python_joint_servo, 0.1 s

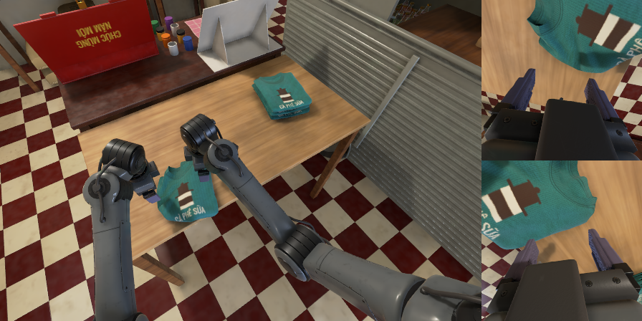R joints 33 -4 -10 83 -2 -104 -55, 624 -147 888, 21 -1 -98, 91 -37 20, 85. L joints 43 -13 -12 64 -29 -99 -48, 644 23 888, 20 -1 -98, -98 7 -20, 84. Torso joints 385. Base. Head -32 56. Camera 220 -38 1506, 47 -30 -83, -53 -85 0
right.servo_j([0.575, -0.070, -0.182, 1.450, -0.036, -1.818, -0.964])
right.gripper.move(0.085)
left.servo_j([0.749, -0.229, -0.205, 1.122, -0.512, -1.721, -0.840])
left.gripper.move(0.084)
torso.move(0.385)
base.move(0.000, 0.000, 0.000)
head.move(-0.560, 0.976)

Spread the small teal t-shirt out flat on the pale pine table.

right.servo_j([0.583, -0.062, -0.193, 1.428, 0.011, -1.799, -0.886])
right.gripper.move(0.081)
left.servo_j([0.758, -0.229, -0.208, 1.094, -0.470, -1.697, -0.794])
left.gripper.move(0.081)
